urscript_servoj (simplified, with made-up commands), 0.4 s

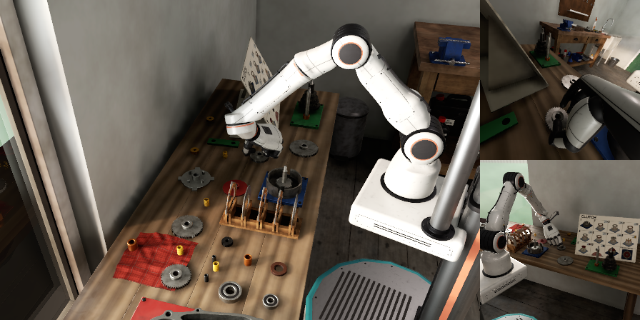R joints -18 37 101 -64 83 151, 598 -8 31, 30 -23 -92, -58 -82 1, 19, tips 24 38 154, 24 95 157, 9 61 105, -14 57 94, -31 55 84. Torso joints 514. Base. Camera -31 1226 1008, 40 -70 -59, -86 -51 1
servoj([-0.3173, 0.6454, 1.7669, -1.1225, 1.4541, 2.6352])
rq_move(219)
set_thumb([0.024, 0.038, 0.154])
set_index([0.024, 0.095, 0.157])
set_middle([0.009, 0.061, 0.105])
set_ring([-0.014, 0.057, 0.094])
set_little([-0.031, 0.055, 0.084])
set_torso([0.514])
set_base([0.000, 0.000, 0.0000])

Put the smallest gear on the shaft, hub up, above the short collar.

servoj([-0.3120, 0.6596, 1.7624, -1.1231, 1.4420, 2.6432])
set_middle([0.009, 0.062, 0.105])
set_little([-0.030, 0.055, 0.084])
set_base([0.000, 0.000, -0.0002])
